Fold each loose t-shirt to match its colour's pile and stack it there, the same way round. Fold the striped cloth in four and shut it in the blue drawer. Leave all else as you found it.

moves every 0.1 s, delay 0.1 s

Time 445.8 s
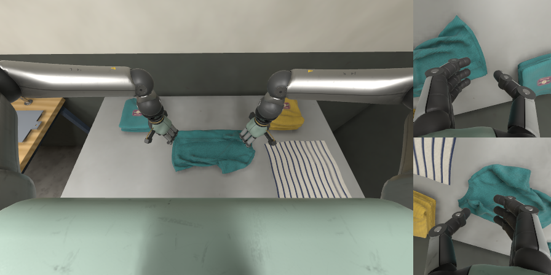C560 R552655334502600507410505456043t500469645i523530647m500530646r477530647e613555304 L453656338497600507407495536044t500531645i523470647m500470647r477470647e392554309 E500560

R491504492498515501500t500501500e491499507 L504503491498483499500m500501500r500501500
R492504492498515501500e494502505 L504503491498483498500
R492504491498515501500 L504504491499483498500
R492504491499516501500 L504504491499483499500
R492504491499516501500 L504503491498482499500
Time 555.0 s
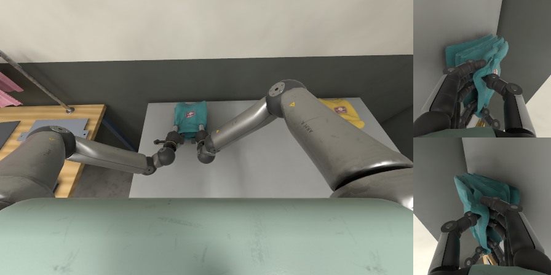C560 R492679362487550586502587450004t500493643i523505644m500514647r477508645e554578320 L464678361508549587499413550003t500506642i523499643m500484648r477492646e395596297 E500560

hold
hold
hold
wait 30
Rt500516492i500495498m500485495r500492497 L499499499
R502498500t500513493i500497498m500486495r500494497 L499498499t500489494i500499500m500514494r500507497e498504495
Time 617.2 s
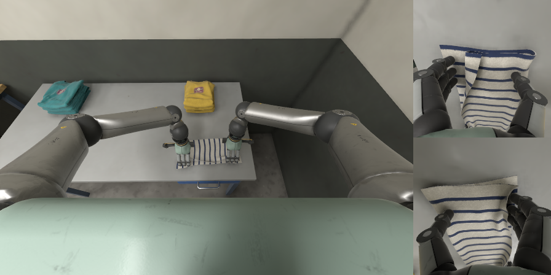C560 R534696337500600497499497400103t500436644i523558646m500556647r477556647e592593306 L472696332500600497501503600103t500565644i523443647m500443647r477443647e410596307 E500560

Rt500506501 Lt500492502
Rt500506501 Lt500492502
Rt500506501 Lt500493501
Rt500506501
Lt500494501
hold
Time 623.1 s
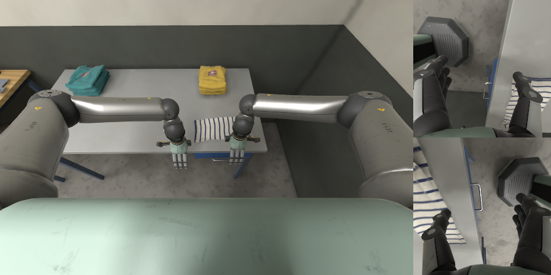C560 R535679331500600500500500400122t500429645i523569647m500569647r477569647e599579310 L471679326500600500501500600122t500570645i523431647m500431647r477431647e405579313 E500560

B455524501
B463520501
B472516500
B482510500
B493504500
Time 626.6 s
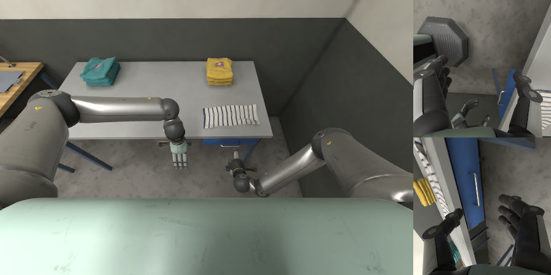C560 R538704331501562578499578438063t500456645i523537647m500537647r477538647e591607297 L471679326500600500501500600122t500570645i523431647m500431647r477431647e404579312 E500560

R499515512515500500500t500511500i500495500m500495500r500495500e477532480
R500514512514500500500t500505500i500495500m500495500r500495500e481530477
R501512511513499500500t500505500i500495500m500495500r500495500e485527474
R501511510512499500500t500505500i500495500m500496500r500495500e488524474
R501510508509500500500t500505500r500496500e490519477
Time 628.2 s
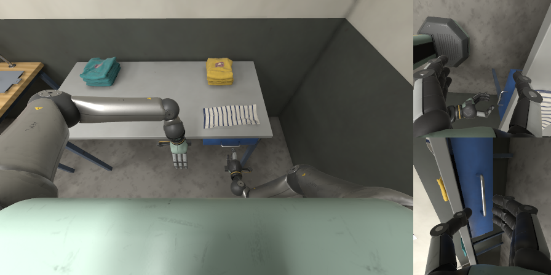C560 R539715342501535594499594465036t500472645i523527647m500526647r477527646e579628277 L471679326500600500501500600122t500570645i523431647m500431647r477431647e405579312 E500560

R500506510502500500500r500499500e493506493
R500506511i500499500e493505493
R500506510501500500500m500499500e493505494
R501504511e492504495
R501504511501500500500e492503496
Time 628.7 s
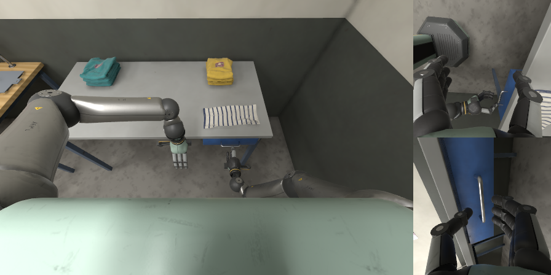C560 R540719349501532595499595468035t500473645i523526646m500526647r477526646e575631273 L471679326500600500501500600122t500570645i523431647m500431647r477431647e405579312 E500560

R500503510e492503497
R500503509
R501502509
R500501508501500500500r500499500
R500500506
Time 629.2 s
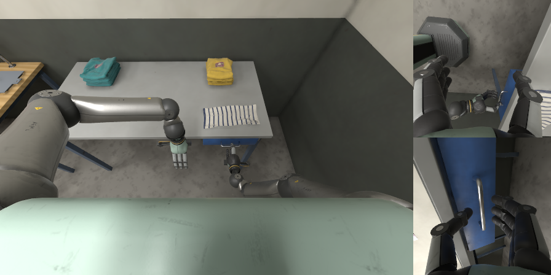C560 R540721355501531595499595469035t500473645i523526646m500525647r477526646e571632272 L471679326500600500501500600122t500570645i523431647m500431647r477431647e405579312 E500560

R500500502
hold
hold
R500499500t500501500m500499500
R500500501t500504500i500496500m500496500r500496500
R500500501t500505500i500495500m500495500
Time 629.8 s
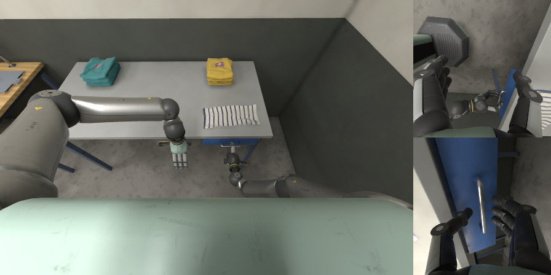C560 R540721356501531595499595469034t500473645i523525646m500525647r477525646e569632272 L471679326500600500501500600122t500570645i523431647m500431647r477431647e405579312 E500560

Rt500505500i500495500m500495500r500496500
R500499500t500505500i500495500m500495500r500496500
Rt500505500i500495500m500495500r500496500
Rt500505500i500495500m500495500r500496500
Rt500505500i500495500m500495500r500496500
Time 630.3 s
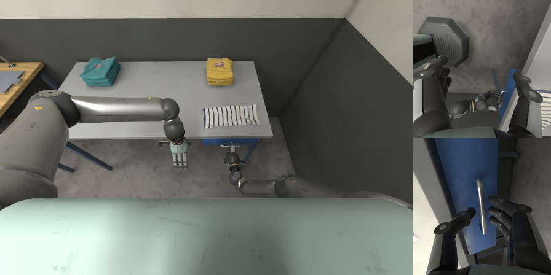C560 R540722357501531595499595469019t500480645i523518647m500517647r477518646e569632272 L471679326500600500501500600122t500570645i523431647m500431647r477431647e405579312 E500560

Rt500505500i500495500m500495500r500496500
Rt500505500i500495500m500495500r500496500
Rt500505500i500495500m500494500r500496500
R500499499t500505500i500495500m500499500r500496500
Rt500501500i500500499r500496500
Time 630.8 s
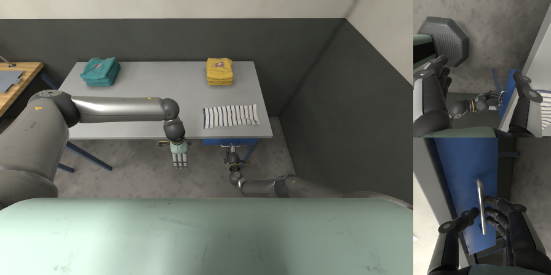C560 R540722357501531595499595469007t500487645i523512647m500511647r477513646e569632272 L471679326500600500501500600122t500570645i523431647m500431647r477431647e405579312 E500560

Ri500501499r500495500
Rt500508497i500494498m500494498r500497499
Rt500517492i500489497m500489496r500493497
Rt500524487i500485495m500485494r500489494
Ri500486494r500488494
Rm500486494
Ri500486494
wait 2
R500499497
R500499495
R500499493
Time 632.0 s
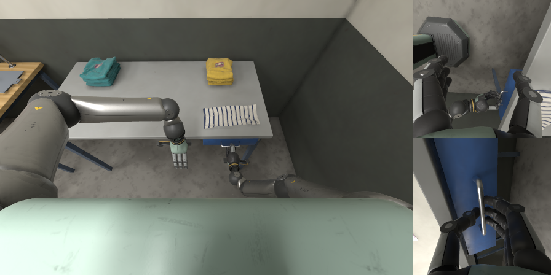C560 R540722357502531595499595469004t500489644i523510647m500510647r477510646e569632272 L471679326500600500501500600122t500570645i523431647m500431647r477431647e405579312 E500560

R500499491
R500499491
R500499491
R500499491
R500498491
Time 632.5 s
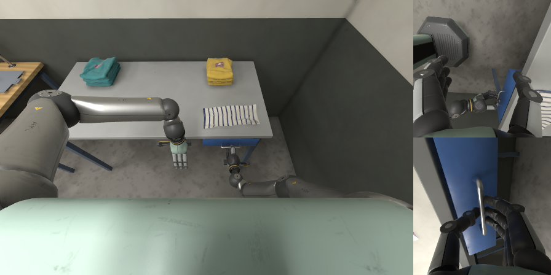C560 R540722353502531595499595469004t500489644i523510647m500510647r477510646e570632271 L471679326500600500501500600122t500570645i523431647m500431647r477431647e405579312 E500560

R500498492
R500499492
R500499492
R500498491
R500498491
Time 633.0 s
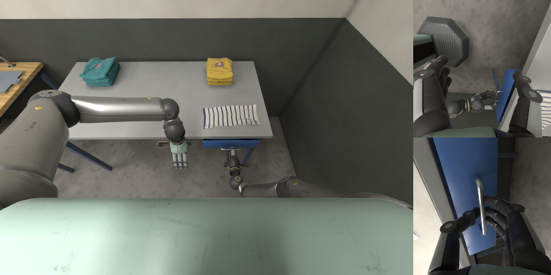C560 R540722350502531595499595469004t500489644i523510647m500510647r477510646e571633270 L471679326500600500501500600122t500570645i523431647m500431647r477431647e405579312 E500560

R500499492
R499499492
R499498491
R499498491
R499499492
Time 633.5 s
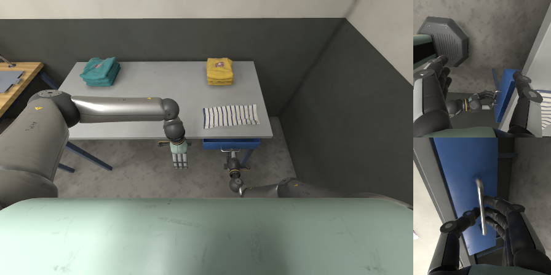C560 R540722347502531595499595469004t500489644i523510647m500510647r477510646e572633269 L471679326500600500501500600122t500570645i523431647m500431647r477431647e405579312 E500560

R499499492
R499498491
R499498491
R499499491
R499499491
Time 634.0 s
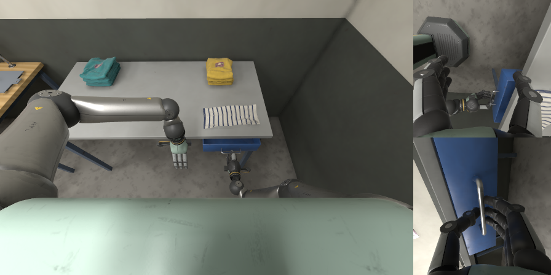C560 R540722344502531595499595469004t500489644i523510647m500510647r477510646e572633268 L471679326500600500501500600122t500570645i523431647m500431647r477431647e405579312 E500560

R499498491
R499498492
R499499492
R499499492
R499498491
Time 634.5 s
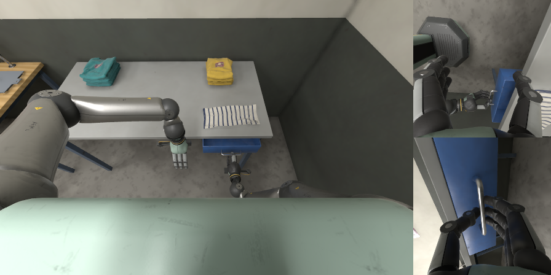C560 R540722341502531595499595469004t500489644i523510647m500510647r477510646e573634266 L471679326500600500501500600122t500570645i523431647m500431647r477431647e405579312 E500560

R499498492
R499499494
hold
hold
hold
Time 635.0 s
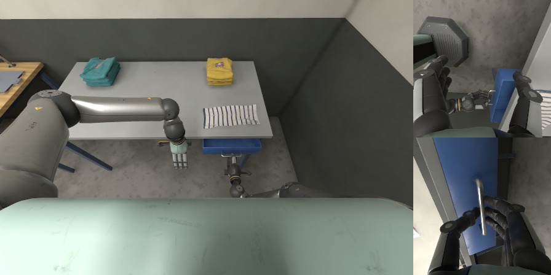C560 R540722339502531595499595469004t500489644i523510647m500510647r477510646e573634266 L471679326500600500501500600122t500570645i523431647m500431647r477431647e405579312 E500560

R499498496
R499498494
R499498493
R499499492
R499499491
R499498491
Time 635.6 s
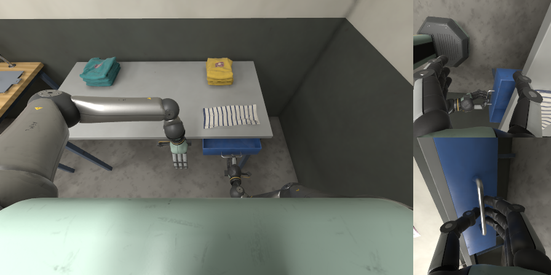C560 R540722337502531595499595469004t500489644i523510647m500510647r477510646e573634265 L471679326500600500501500600122t500570645i523431647m500431647r477431647e405579312 E500560

R499498492
R499499492
R499499492
R499498491
R499498491
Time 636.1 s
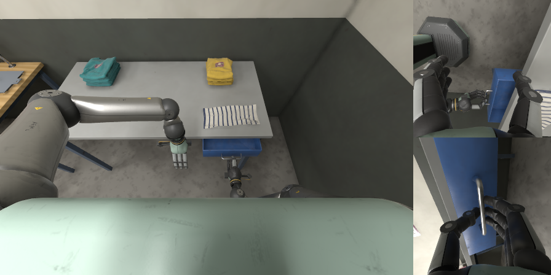C560 R540722334502531595499595469004t500489644i523510647m500510647r477510646e573635263 L471679326500600500501500600122t500570645i523431647m500431647r477431647e405579312 E500560

R499498491
R499498491
R499498491
R499498492
R499498492
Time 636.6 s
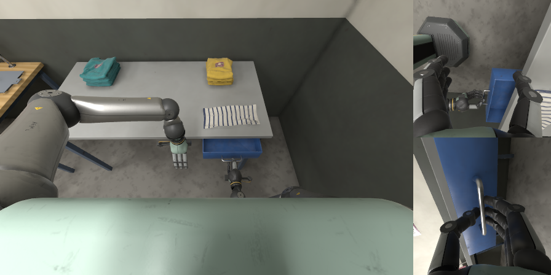C560 R540722331502531595499595469004t500489644i523510647m500510647r477510646e574635262 L471679326500600500501500600122t500570645i523431647m500431647r477431647e405579312 E500560

R499498492
R499499491
R499498491
R499498491
R499498492
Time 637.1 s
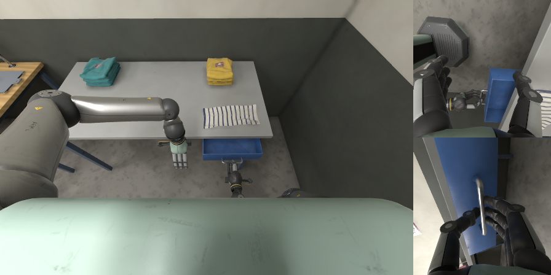C560 R540722328502531595499595469004t500489644i523510647m500510647r477511646e574636261 L471679326500600500501500600122t500570645i523431647m500431647r477431647e405579312 E500560

R498498492
R498498492
R499498491
R499498491
R498498492
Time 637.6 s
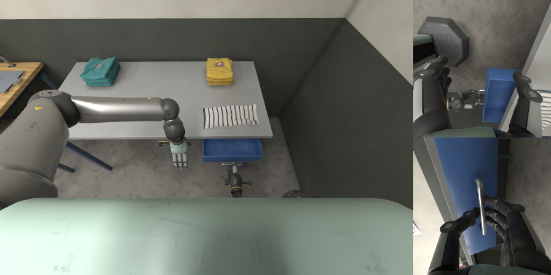C560 R540722325502531595499595469004t500489644i523510647m500510647r477511646e574636259 L471679326500600500501500600122t500570645i523431647m500431647r477431647e405579312 E500560

R498498492
R498498491
R498498491
R498498492
R498498492
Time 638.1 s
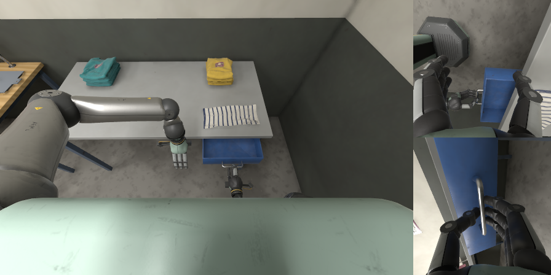C560 R540722322502531595499595469004t500489644i523510647m500510647r477511646e574637257 L471679326500600500501500600122t500570645i523431647m500431647r477431647e405579312 E500560

R498498492
R498498492
R498498491
R498498491
R498498491
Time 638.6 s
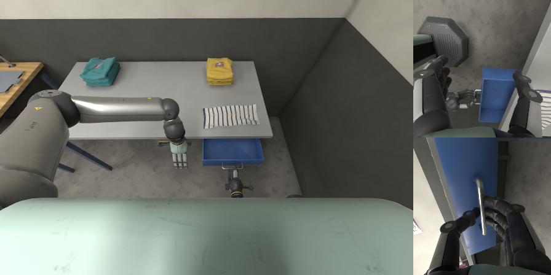C560 R540722319502531595499595469004t500489644i523510647m500510647r477510646e573637256 L471679326500600500501500600122t500570645i523431647m500431647r477431647e405579312 E500560

R498498491
R498498491
R498498492
R498498492
R498498492
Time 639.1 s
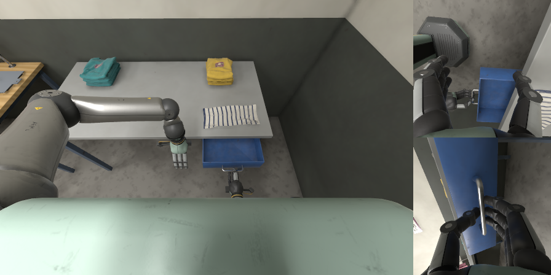C560 R540722316502531595499595469004t500489644i523510647m500510647r477511646e573637254 L471679326500600500501500600122t500570645i523431647m500431647r477431647e405579312 E500560

R498498491
R498498491500499500500
R498498491
R498499491
R498499491
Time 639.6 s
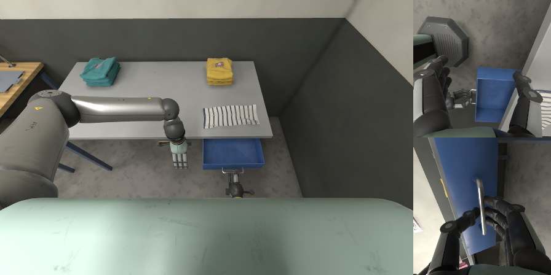C560 R540722312502531595499595469004t500489644i523510647m500510647r477510646e575638250 L471679326500600500501500600122t500570645i523431647m500431647r477431647e405579312 E500560

R498498492
R498498491
R498499491
R498499491
R498498491
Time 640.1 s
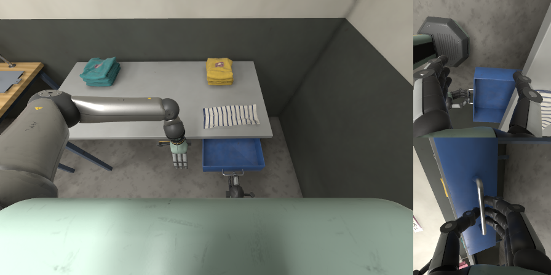C560 R540722309502531595499595469004t500489644i523510647m500510647r477510646e575638246 L471679326500600500501500600122t500570645i523431647m500431647r477431647e405579312 E500560

R498498491
R498499492
R498499492
R498498491
R498498491
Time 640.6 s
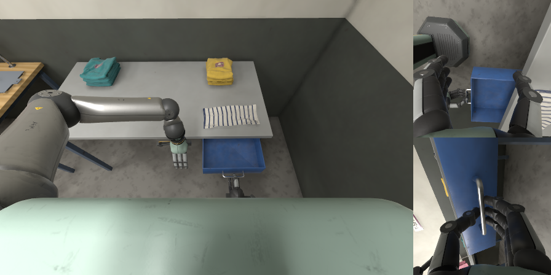C560 R540722306502531595499595469004t500489644i523510647m500510647r477510646e576639242 L471679326500600500501500600122t500570645i523431647m500431647r477431647e405579312 E500560

R498499491
R498499492
R498498491
R498498491
R498498491
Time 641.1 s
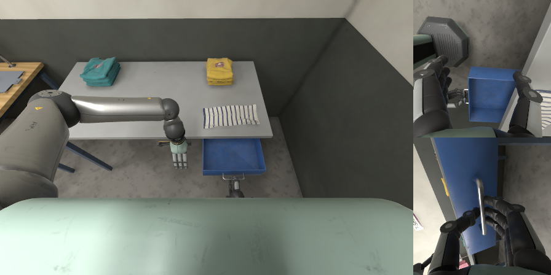C560 R540722303502531595499595469004t500489644i523510647m500510647r477510646e576639239 L471679326500600500501500600122t500570645i523431647m500431647r477431647e405579312 E500560

R498498492
R498499492
R498499491
R497498491
R498498491500499500500
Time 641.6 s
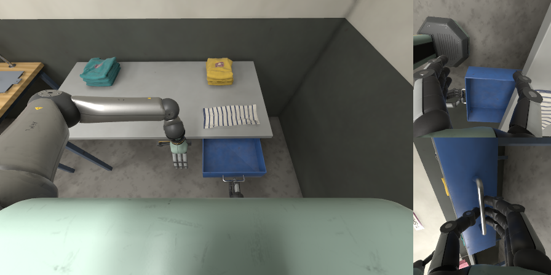C560 R540722300502531595499595469004t500489644i523510647m500510647r477510646e576639235 L471679326500600500501500600122t500570645i523431647m500431647r477431647e405579312 E500560

R498498492
R498498491
R498498491
R498498491
R498499492
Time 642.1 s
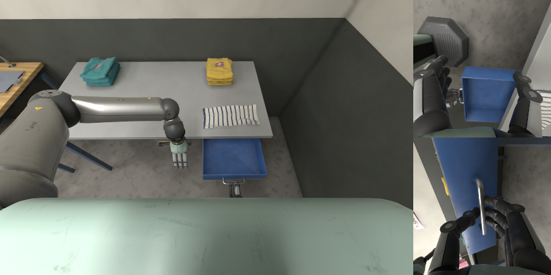C560 R540722297501531595500595469004t500489644i523510647m500510647r477511646e576639233 L471679326500600500501500600122t500570645i523431647m500431647r477431647e405579312 E500560

R498499491
R498498491
R498498491
R498498492
R498498491
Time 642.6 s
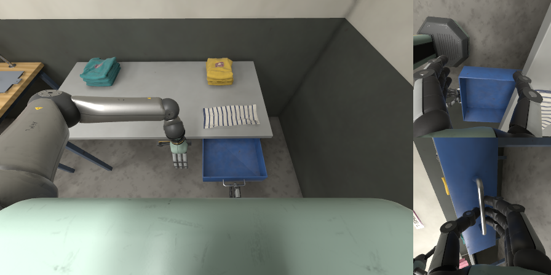C560 R540722294501531595500595469004t500489644i523510647m500510647r477510646e576638230 L471679326500600500501500600122t500570645i523431647m500431647r477431647e405579312 E500560

R498498491
R498498492
R498498492
R498498491
R498498491
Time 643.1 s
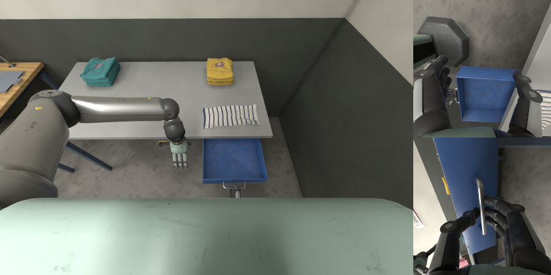C560 R540722291501531595500595469004t500489644i523510647m500510647r477510646e575638227 L471679326500600500501500600122t500570645i523431647m500431647r477431647e405579312 E500560

R498498491
R498498492
R498498492e500499490
hold
hold
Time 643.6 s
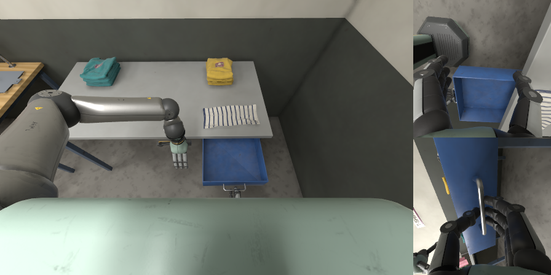C560 R540722288502531595500595469004t500489644i523510647m500510647r477511646e575638223 L471679326500600500501500600122t500570645i523431647m500431647r477431647e405579312 E500560

hold
R500499499500500500500
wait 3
Rt500521489i500487495r500489496
Rt500511495i500494498m500493498r500495498
Rt500499500i500499500m500500501r500499500
Ri500501500m500501500r500501500
hold
Rt500500499i500500499m500501499r500501499
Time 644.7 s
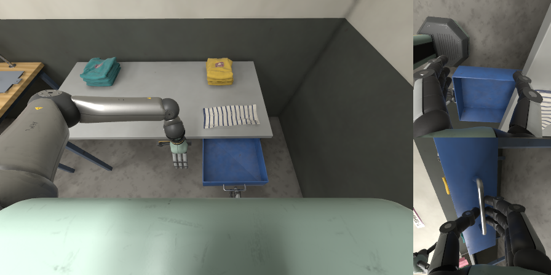C560 R540722288502531595500595469008t500487645i523513647m500513647r477513647e575638223 L471679327500600500501500600122t500570645i523431647m500431647r477431647e405579313 E500560

Rt500499499i500501499m500501499r500501499
Rt500495499i500505499m500505499r500505499
Rt500489500i500510499m500509499r500509500
R500500499t500489501i500510500m500509500r500510501
Ri500506500r500506501
hold
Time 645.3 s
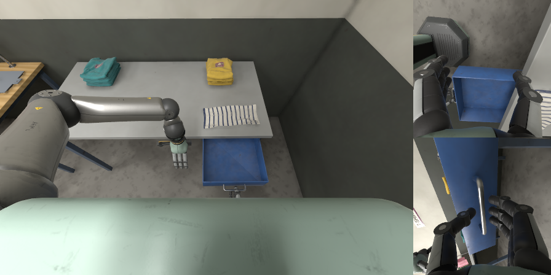C560 R540722288501531595500595469027t500477645i523522646m500522647r477522647e575638223 L471679327500600500501500600122t500570645i523431647m500431647r477431647e405579313 E500560

hold
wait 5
R499499498498500500500
R498498496496499500500
R499497496495499500500e518495497
R500497496494499500500m500501500r500501500e519494495
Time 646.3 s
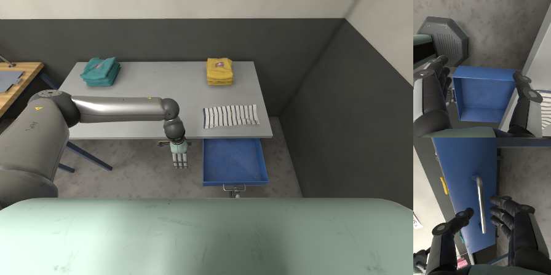C560 R540721287501535594500594465029t500475645i523523646m500522647r477523647e580637223 L471679327500600500501500600122t500570645i523431647m500431647r477431647e405579313 E500560

R500497494494500501500e519494496
R500496493493500500500t500499500i500501500e518494497
R500494491493500500500e519493495
R500493491492500500500t500499500m500501500r500501500e519492494
R500492493492500500500e519491496
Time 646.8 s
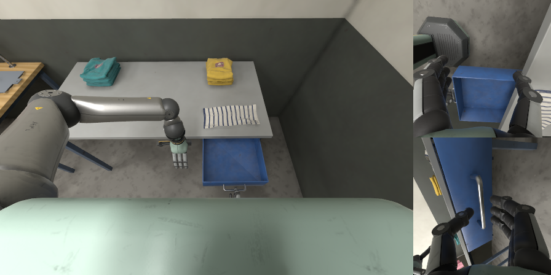C560 R539719284501547588499588453031t500475645i523524646m500523647r477523647e590633220 L471679327500600500501500600122t500570645i523431647m500431647r477431647e405579313 E500560

R500490495492500500500t500498500i500502500m500502500r500502500e519491498
R501488497491500500500e520491500
R501485499491500500500
R501482499491500500500t500498500i500502500m500502500r500501500
R502480499491500500500r500502500
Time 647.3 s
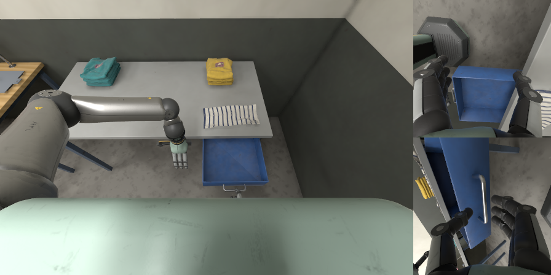C560 R540713282501561579499579439035t500473645i523525646m500525647r477525647e601628220 L471679327500600500501500600122t500570645i523431647m500431647r477431647e405579313 E500560

R502479500490500500500t500498500i500502500m500502500
R501479500490500501500
R501480500491501501500t500498500i500502500m500502500r500502500
R502481500491502502500
R502483501492503502500t500497500i500502500m500502500r500502500
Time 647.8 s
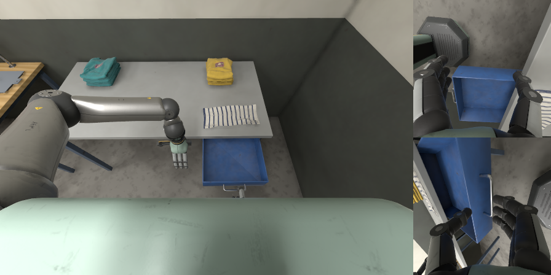C560 R541703282500575566498566425040t500471645i523528646m500528647r477528647e609623222 L471679327500600500501500600122t500570645i523431647m500431647r477431647e405579313 E500560

R502484503492505503500t500498500
R501484504492505503500t500497500i500502500m500502500r500503500
R502484505493505502500t500499500r500502500
R503485506493505502500t500497500i500503500m500503500r500503500
R502486506493504503500t500499500i500502500m500502500r500501500
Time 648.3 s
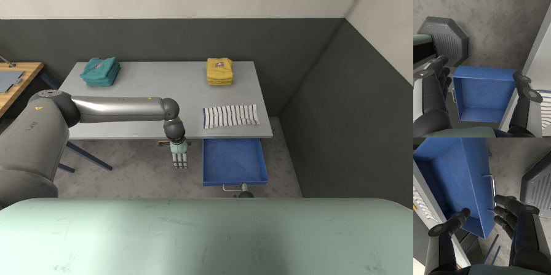C560 R542694284501584554488554417045t500468645i523530646m500530647r477531647e612621224 L471679327500600500501500600122t500570645i523431647m500431647r477431647e405579313 E500560

R502487507493504503500t500497500i500503500m500503500r500502500
R502487507493504502500t500498500i500501500m500501500
R502488506494504502500t500497500i500502500m500502500r500502500
R502489506495504502500t500498500
R502490507495503502500t500498500i500502500m500502500r500502500
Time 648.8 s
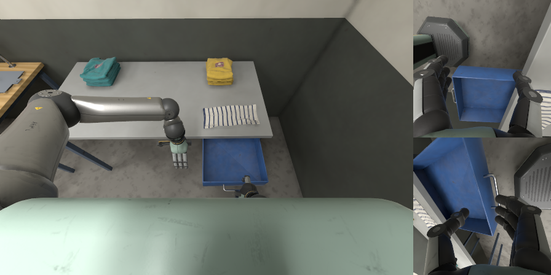C560 R543688287501590543479542412050t500465645i523533646m500533647r477533647e615619228 L471679327500600500501500600122t500570645i523431647m500431647r477431647e405579313 E500560

R501490506495503502500
R500491505495503502500t500498500i500502500m500502500r500502500
R500492504496502501500e495500473
R502495501498501500500e496499481
Re498500492
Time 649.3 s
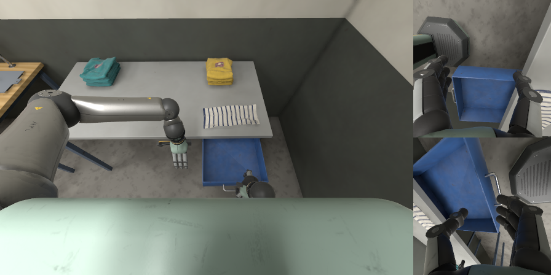C560 R545684291500594535473533410054t500463645i523535646m500535647r477535647e615618222 L471679326500600500501500600122t500570645i523431647m500431647r477431647e405579313 E500560

hold
R499499499
hold
hold
hold
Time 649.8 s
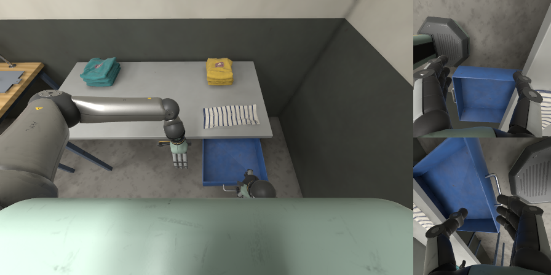C560 R545684291500594535473534410055t500463645i523535646m500535647r477535647e616618222 L471679326500600500501500600122t500570645i523431647m500431647r477431647e405579313 E500560

hold
hold
R498500498
hold
hold
hold
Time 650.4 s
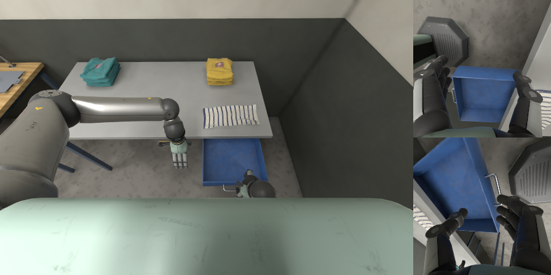C560 R544684291500594535473533410055t500463645i523535646m500535647r477535647e616618223 L471679327500600500501500600122t500570645i523431647m500431647r477431647e405579313 E500560

hold
B503501497
B510504489
B521507476
B532510465
R499500503 B542513455
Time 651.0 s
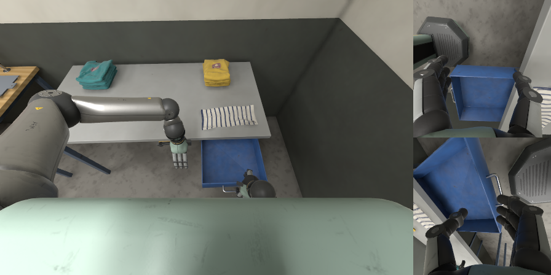C560 R544684292500594535473534410055t500463645i523535646m500535647r477535647e615618226 L471679328500600500501500600122t500570645i523431647m500431647r477431647e405580318 E500560

B549515446
B553516441
B555516439
B555516438
B553516441
